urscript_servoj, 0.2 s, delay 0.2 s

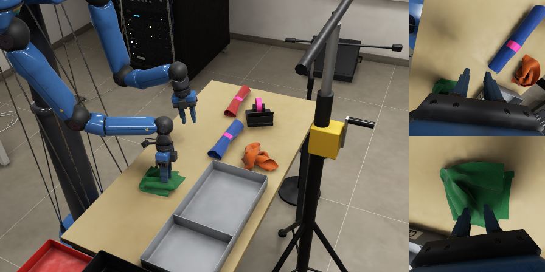R joints -30 15 71 -13 -89 15, 478 -44 28, 6 -22 -97, -26 94 -23, 31. L joints -6 3 111 0 -107 -64, 471 179 163, 14 -1 -99, 93 35 13, 33. Torso joints 842. Base. Camera 1253 -1037 1165, -40 69 -60, 88 47 -6
servoj([-0.5236, 0.2632, 1.2349, -0.2274, -1.5593, 0.2672]) # right
rq_move(170) # right
servoj([-0.0992, 0.0588, 1.9412, -0.0084, -1.8631, -1.1200]) # left
rq_move(165) # left
set_torso([0.842])
set_base([0.000, 0.000, 0.0000])

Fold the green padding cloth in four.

servoj([-0.5212, 0.2622, 1.2370, -0.2275, -1.5600, 0.2648]) # right
rq_move(183) # right
